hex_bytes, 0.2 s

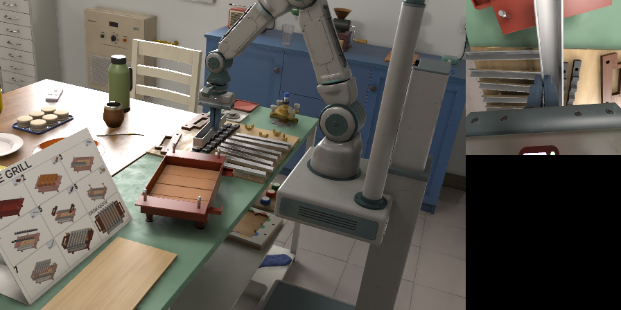R -11 649 1589, 0 100 0, -96 0 29, 3. Base. Camera 802, 3 43 90, 100 -7 0

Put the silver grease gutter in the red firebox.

A226E07D27F47ED7A2FF6800800800
